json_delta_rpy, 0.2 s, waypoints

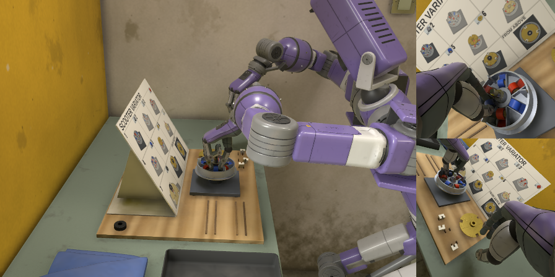R 471 -271 149, 0 0 -100, 82 57 0, 29, tips 15 25 124, 23 69 126, 6 69 125, -10 40 66. L 528 12 90, -1 14 -99, -100 -7 0, 2, tips 15 -35 124, 16 -60 125, 6 -45 63, -10 -43 55. Base. Camera 441 1114 657, 9 -91 -40, -99 -11 2

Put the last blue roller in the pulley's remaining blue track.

{"right": {"thumb": {"thumb_x": 0.2, "thumb_y": 0.1, "thumb_z": 0.0}, "middle": {"middle_x": 0.0, "middle_y": 0.2, "middle_z": 0.1}, "ring": {"ring_x": 0.0, "ring_y": 0.6, "ring_z": -0.4}}, "left": {"position": {"x": 0.0, "y": 0.0, "z": -4.0}, "grip": 0.00, "thumb": {"thumb_x": 1.6, "thumb_y": -10.7, "thumb_z": -3.1}, "index": {"index_x": 1.5, "index_y": 10.2, "index_z": -3.5}, "middle": {"middle_x": 0.0, "middle_y": -0.2, "middle_z": -0.3}, "ring": {"ring_x": 0.0, "ring_y": -0.2, "ring_z": -0.3}}}
